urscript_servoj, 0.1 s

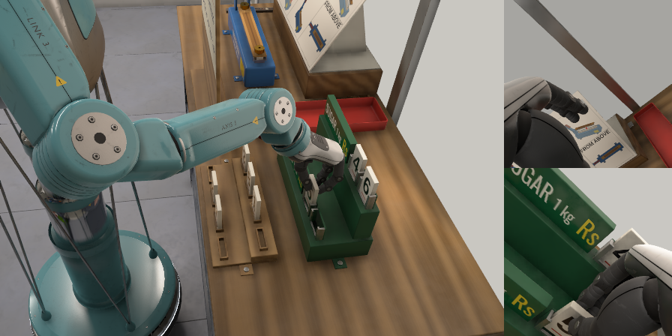R joints 26 47 -47 90 23 -49 49, 487 -316 115, 2 1 -100, 100 -9 2, 3, tips 15 36 124, 21 54 126, 4 55 125. L joints 96 17 -73 103 61 -102 79, 462 23 497, 0 0 -100, -100 0 0, 96, tips 15 12 123, 21 -106 124, 4 -106 125. Torso joints 525. Base. Camera 206 -844 737, 20 67 -71, 97 -24 5
servoj([0.4471, 0.8138, -0.8241, 1.5742, 0.3970, -0.8599, 0.8572]) # right
rq_move(247) # right
set_thumb([0.015, 0.036, 0.124]) # right
set_index([0.021, 0.054, 0.126]) # right
set_middle([0.004, 0.055, 0.125]) # right
servoj([1.6735, 0.2976, -1.2812, 1.8027, 1.0658, -1.7801, 1.3729]) # left
rq_move(0) # left
set_thumb([0.015, 0.012, 0.123]) # left
set_index([0.021, -0.106, 0.124]) # left
set_middle([0.004, -0.106, 0.125]) # left
set_torso([0.525])
set_base([0.000, 0.000, 0.0000])

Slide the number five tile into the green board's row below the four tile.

servoj([0.4417, 0.8060, -0.8254, 1.5610, 0.3875, -0.8480, 0.8583]) # right
rq_move(255) # right
set_thumb([0.016, 0.051, 0.119]) # right
set_index([0.020, 0.045, 0.122]) # right
set_middle([0.004, 0.050, 0.123]) # right
set_base([0.000, 0.000, 0.0001])
